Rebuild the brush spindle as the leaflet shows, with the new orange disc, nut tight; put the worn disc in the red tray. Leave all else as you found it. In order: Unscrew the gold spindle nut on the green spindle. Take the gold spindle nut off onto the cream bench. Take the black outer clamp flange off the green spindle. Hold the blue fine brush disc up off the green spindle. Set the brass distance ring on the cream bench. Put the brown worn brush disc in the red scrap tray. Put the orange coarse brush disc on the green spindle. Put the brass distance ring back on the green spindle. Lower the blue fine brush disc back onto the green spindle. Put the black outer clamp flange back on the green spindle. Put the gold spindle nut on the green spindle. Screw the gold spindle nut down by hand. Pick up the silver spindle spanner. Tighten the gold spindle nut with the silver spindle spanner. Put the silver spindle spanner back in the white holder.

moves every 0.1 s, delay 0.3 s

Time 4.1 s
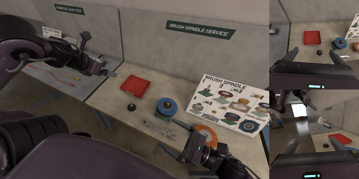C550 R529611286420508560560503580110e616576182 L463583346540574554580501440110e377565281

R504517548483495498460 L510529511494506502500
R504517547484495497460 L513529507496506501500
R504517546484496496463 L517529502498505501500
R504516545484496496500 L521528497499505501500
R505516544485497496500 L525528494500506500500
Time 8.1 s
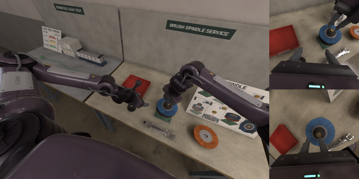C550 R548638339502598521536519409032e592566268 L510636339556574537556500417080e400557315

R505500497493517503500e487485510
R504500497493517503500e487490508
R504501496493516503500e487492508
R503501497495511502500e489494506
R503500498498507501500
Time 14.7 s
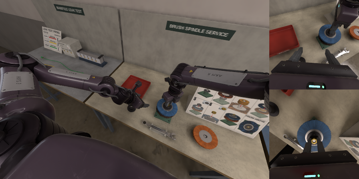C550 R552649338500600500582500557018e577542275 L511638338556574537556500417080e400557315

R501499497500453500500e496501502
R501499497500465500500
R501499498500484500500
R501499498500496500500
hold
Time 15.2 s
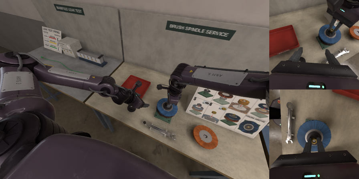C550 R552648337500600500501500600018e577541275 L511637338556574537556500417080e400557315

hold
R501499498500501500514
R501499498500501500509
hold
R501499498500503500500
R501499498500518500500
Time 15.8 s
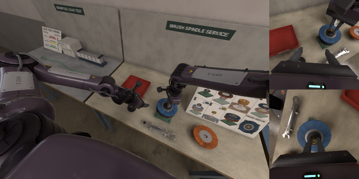C550 R552648337500600500493500600018e577541275 L511637338556574537556500417080e400557315

R501499498500536500500
R500500498500547500500
R500500498500552500500
R500499498500554500500
R500499498500555500500
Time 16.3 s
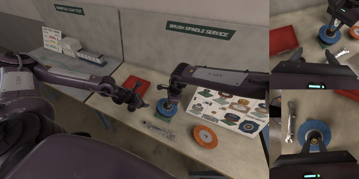C550 R552648337500600500530500595027e579545275 L511637338556574537555500417080e400557315

R500499498500555500500
R501499499500554500500
R501500499500554500500e499509501
R500500498500555500500e498503502
R500499498500555500500e497499501
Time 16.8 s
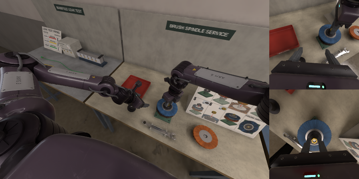C550 R552648337500600500597500523027e582553275 L511637338556574537555500417080e400557315

R500499498500554500500e497501501
R500499498500554499500e498502503
R501499499500555499500e497502503
R500499498500555500500e498502502
R500499498500554500500e497500502
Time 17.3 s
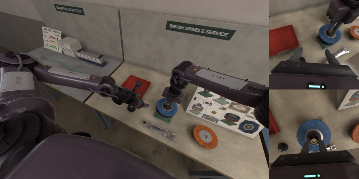C550 R552648337500600500570500429027e583553275 L511637338556574537556500417080e400557315

R500499498500554500500e497500502
R500499498500555500500e497500502
R501499498500555500500e497500501
R501500499500555500500e497503502
R500500498500555500500e498502502
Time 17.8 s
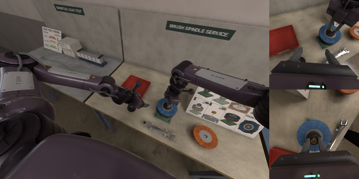C550 R552648337500600500464500407027e582553275 L511637338556574537555500417080e400557315

R500499498500554500500e497499502 L500499499
R501499498500554500500e497501501
R501499498500554500500e498502501
R500500498500550500500
R500499498500543500484
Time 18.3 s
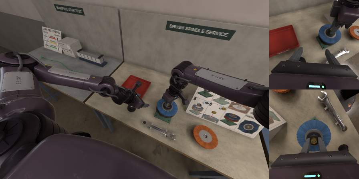C550 R552649337500600500404500473027e582553275 L511638338556574537555500417080e400557315

R501499498500526500500
R501499498500509500500
hold
R501499498500497500500
R501499498500481500500e495492503
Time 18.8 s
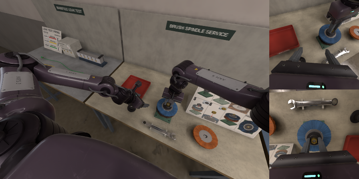C550 R552649337500600500410500544019e583556274 L510638338556574537556500417080e400557315

R501499498500464500500
R501499498500453500500
R500499498501447500500
R500499498501445500500e491485503
R500499498500446500500
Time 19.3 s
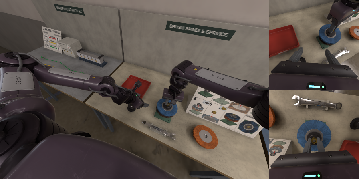C550 R552649337500600500400500509018e582552275 L511637338556574537556500417080e400557315

R500499498500446500500
R500499498500445500500
R500499498500445500500
R500499498500445500500
R500499498501445500500e497498501
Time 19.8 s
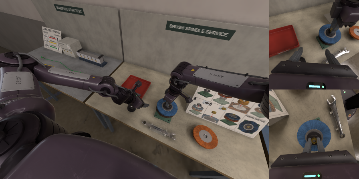C550 R552648338500600500441500419018e579544275 L510637338556574537556500417080e400557315

R500499498501446500500e499503501
R500499498500446500500e499504501
R500499497500445500500e499503501
R500499497500445500500e498501501
R500499497500446500500e498501501
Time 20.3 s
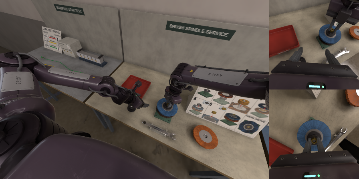C550 R552648337500600500540500408018e577542275 L510637338556574537555500417080e400557315

R500499497500446500500e497503502
R500499497500445500500e497503502
R500499497500445500500e498505502
R500499497500446500500e497503502
R501499497499446500500e496502502
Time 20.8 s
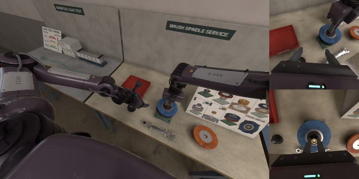C550 R552648337500600500599500488018e577542275 L510637338556574537556500417080e400557314

R501499497499445500500e496502502
R501499497500445500500e499503501
R501499497500446500500e499503501
R501499497499450500500
R501499497499457500500e496502502
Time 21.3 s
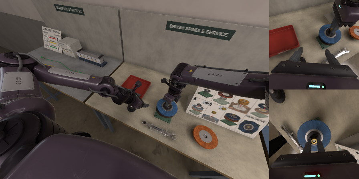C550 R552648337500600500560500580018e578542275 L510638338556574537556500417080e400557315

R501499498500475500500
R501499498500492500500
hold
hold
R501499498500500500515
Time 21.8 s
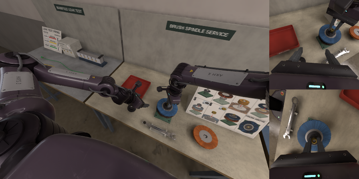C550 R552648337500600500493500600018e577542275 L511638338556574537556500417080e400557315

R501499498500500500509
hold
R501499498500503500500
R501499498500519500500
R500499498500536500500
R500500498500547500500
R500500498500552500500
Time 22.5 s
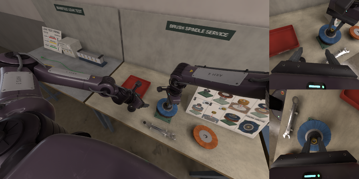C550 R552648337500600500505500600027e578543275 L511638338556574537556500417080e400557315

R500499499500554500500
R500499498500555500500
R501499498500555500500
R501499498500554500500e500510500
R500500498500554500500
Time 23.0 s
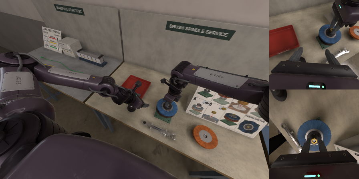C550 R552648337500600500585500552027e581551275 L510638338556574537556500417080e400557315

R500500498500554500500e498502501
R500499499500554500500e496497502
R500498499500555499500e497502503
R500499498500555499500e497503502
R501500498500555500500e498499502
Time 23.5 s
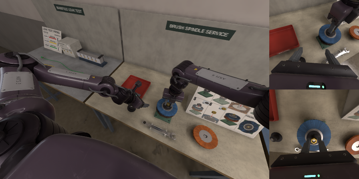C550 R552648337499600500589500454027e582553275 L510637338556574537556500417080e400557315

R501499498500555500500e498500502
R501499498500554500500e497500501
R500500498500554500500e497499502
R500499499500555500500
R500499498500555500500e498503501
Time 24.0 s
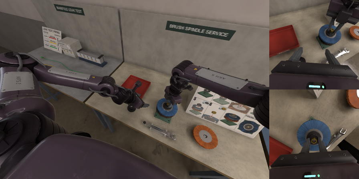C550 R552648337500600500494500400027e582553274 L510637338556574537555500417080e400557315

R501499498500555500500e497497502
R500499498500554500500e497499502
R500499498500554500500e498501502
R501500498500555500500e497501501
R501499499500554500500e498502502
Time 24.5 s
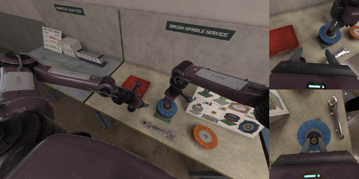C550 R552649337500600500411500454027e582553275 L510638338556574537556500417080e400557315

R500499498500550500500
R501499498500544500484
R501500498500526500500
R500499498500509500500
R500499498
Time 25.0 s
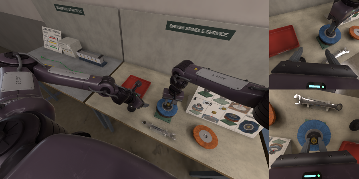C550 R552648337500600500407500537027e583555274 L510637338556574537555500417080e400557315

R500500498500496500500
R501500498500481500500
R501500498500464500500e495490503
R500500498500453500500
R500500498500447500500
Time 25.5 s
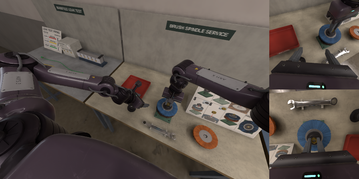C550 R552648338500600500406500533018e583556274 L510637338556574537555500417080e400557315

R500500498500445500500
R500500498500446500500e491486503
R500500498500446500500
R500500498500445500500
R500500498500445500500
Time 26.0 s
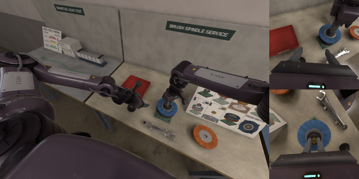C550 R552648338500600500419500441018e580548275 L510638338556574537555500417080e400557315

R500500498500446500500
R500500498500445500500e495496501
R500500498500445500500e497500501
R500500498500446500500e498502501
R500500498500446500500e499503501
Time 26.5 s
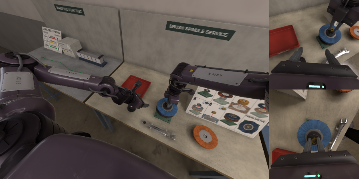C550 R552648338500600500510500401018e577542276 L510638338556574537555500417080e400557315

R500500498500445500500e499503501
R500500498500445500500e498502501
R500500497500445500500e499503501
R500500497500446500500e497503502
R500500497500446500500e496501502
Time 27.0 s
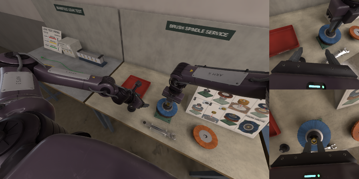C550 R552648338500600500591500458018e577541276 L510637338556574537556500417080e400557315

R500500497500445500500e497503502
R500500497499445500500e497504502
R500500497499445500500e497504502
R501500497500446500500e497503502
R501500497500446500500e497503502
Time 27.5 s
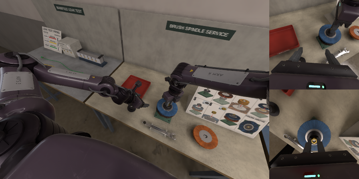C550 R552648337500600500582500557018e577541275 L510637338556574537556500417080e400557315

R501500498499450500500e496503502
R501500498499457500500
R501500498500474500500
hold
R501500498500499500500
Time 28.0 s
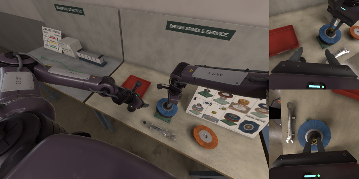C550 R552648338500600500501500600018e577540276 L510637338556574537556500417080e400557315

hold
R501500498500500500515
R501500498500501500509
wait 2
R501500498500503500500
R500499499500518500500
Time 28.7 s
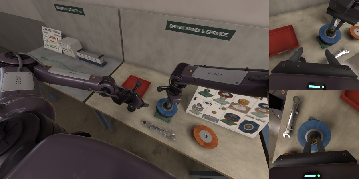C550 R552648338500600500493500600018e576540276 L511637338556574537556500417080e400557315

R500498499500536500500
R500499498500548500500
R501499498500553500500
R501499498500554500500
R501499498500554500500
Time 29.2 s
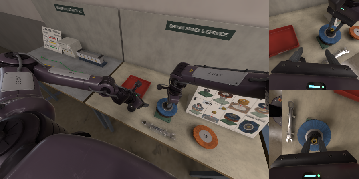C550 R552648338500600500530500595027e579544275 L511637338556574537556500417080e400557315

R500500498500554500500
R500500499500555499500
R500500498500554499500e501510502
R500499498501554500500e499504501
R501499498501554500500e498501501 Le501501502
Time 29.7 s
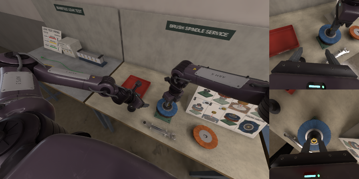C550 R552648337499600500597501524027e582552275 L510637338556574537555500417080e400557315

R500500498500555500500e497501502
R500500498500555500500e497502501
R500497500500555500500e497500502 Le502498502
R501499498500555500500e497501501
R500499498500554500500e497500502
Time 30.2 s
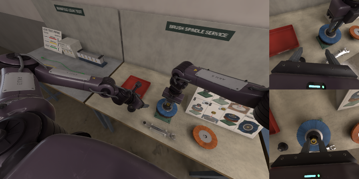C550 R552648337500600500562500422027e583552274 L510637338556574537555500417080e400557314

R501500498500554500500e496502501
R500499498500555500500e497500502
R500499498500555500500e497501502
R500499498500554500500e498500502
R501500498500554500500e496502501
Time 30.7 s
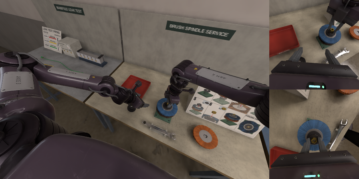C550 R552648337500600500474500403027e583553274 L510637338556574537555500417080e400557315

R501499498500555500500e497502501
R501499498500555500500e498500502
R500499498500554500500e497501502
R500499498500550500500e498503502
R500500498500543500484
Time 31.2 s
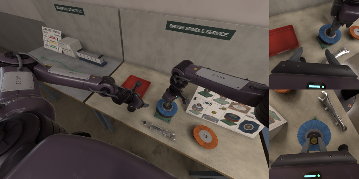C550 R552648337500600500404500474027e582552274 L510637338556574537556500417080e400557315

R501499499500526500500
R501500498500509500500
hold
R500499498500497500500
R500499498500481500500
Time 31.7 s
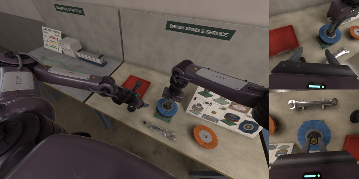C550 R552648337500600500410501544027e583555274 L510637338556574537556500417080e400557315

R500499498500464500500e496490503
R501499498500453500500
R500499498500447501500
R500499498500446501500e493486502
R500499498500446500500
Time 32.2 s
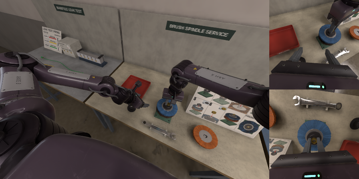C550 R552648337501600500400501508019e582552275 L510638338556574537556500417080e400557315

R500499498500445500500
R500499498500445500500
R500499498500446500500
R500499498500446500500e495495501
R500499498500445500500e498501501
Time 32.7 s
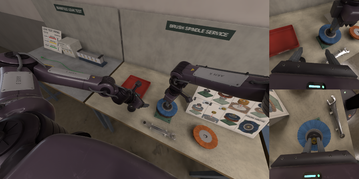C550 R552648337500600500442500419018e578543275 L510637338556574537556500417080e400557315

R500499498500445500500e498501501
R500499498500446501500e498501501
R500499498500446501500e499503501
R500499497500445500500e499503501
R500499497500445500500e498501501
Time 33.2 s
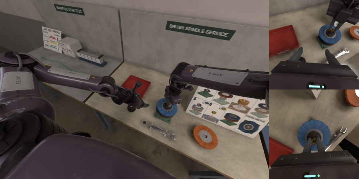C550 R552648337500600500540500409018e577541275 L510637338556574537556500417080e400557315

R500499497500446500500e498501501
R500499497500446500500e498502501
R500499497500445500500e498502501
R500499497500445500500e497503502
R500499497499446500500e496502502
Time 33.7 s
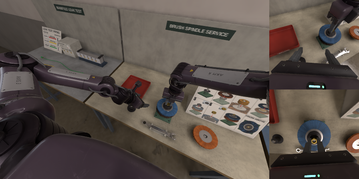C550 R552648337500600500600500498018e577541275 L510638338556574537555500417080e400557314

R501499497499446500500e496502502
R501499497500445500500e497503502
R501499497500446500500e498501501
R501499497500450500500e496501502
R501499497500457500500e496501502
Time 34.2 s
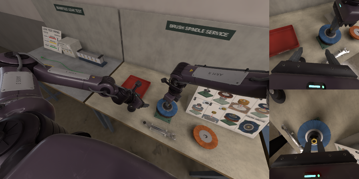C550 R552648337500600500561500579018e577541275 L510637338556574537556500417080e400557315

R501499498500474500500
R501499498500491500500
hold
hold
R501499498500500500514
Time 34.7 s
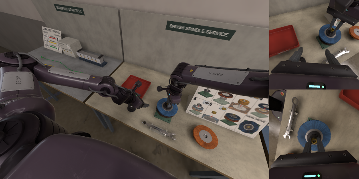C550 R552647337500600500493500600018e577540275 L511637338556574537556500417080e400557315

R501499498500500500509
hold
R501499498500503500500
R501499498500519500500
R500499498500536500500
R500499499500547500500
R500500498500553500500
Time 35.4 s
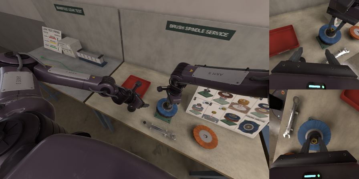C550 R552647337500600500498500600027e577541275 L511637338556574537556500417080e400557315

R500500498500555500500
R501499498500554500500
R500499498500554500500
R500499498500555500500
R500500498500555500500e501508501
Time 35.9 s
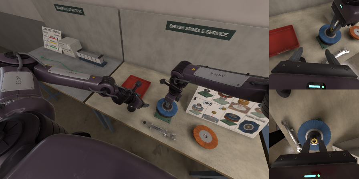C550 R552647337500600500580500561027e581549275 L510637338556574537555500417080e400557315

R501500498500554500500e498501501
R500499499500554499500
R500499498500554499500e497503502
R500499498500554500500e498497502
R501499499500555500500e497499502
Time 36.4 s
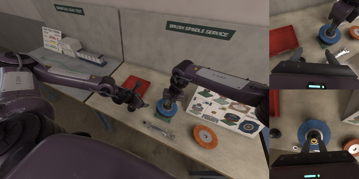C550 R552647337500600500593500462027e583553274 L510637338556574537556500417080e400557315

R500499499500555500500e497502502
R500499498500555500500e498500502
R501499498500555500500e498502501
R501500498500554500500e497501501
R500500498500554500500e498499502
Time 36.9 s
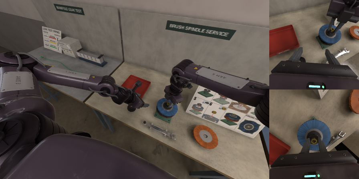C550 R552647337500600500515500401027e582552274 L511637338556574537556500417080e400556315

R500498498500555499500e496501502
R500499498500555500500e497503501
R500500498500555500500e498503502
R501499499500555500500e497502502
R501499498500553500500e498498502
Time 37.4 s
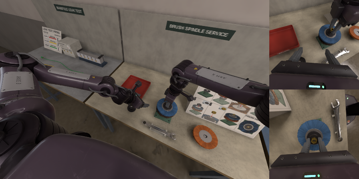C550 R552648337500600500416500445027e583553274 L510638338556574537556500417080e400557315

R500498498500550500500
R500499498500543500484
R501500498500526500500
hold
hold
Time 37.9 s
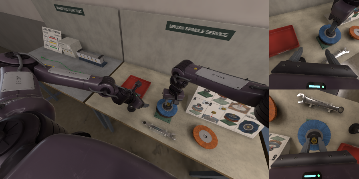C550 R552648337500600500405500530027e583555274 L511638338556574537556500417080e400557315

R500499498500498500500
R501499498500488500500e497495503
R501499498500474500500
R500499498500460500500
R500499498500450500500
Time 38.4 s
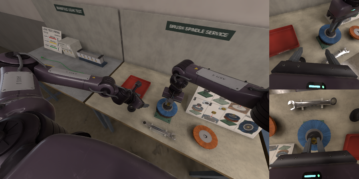C550 R552648337500600500407500537018e583554274 L510638338556574537555500417080e400557315

R500499498500447500500e494485502
R500499498500446500500
R500499498500446500500
R500499498500446500500e491486502
R500498498500445500500
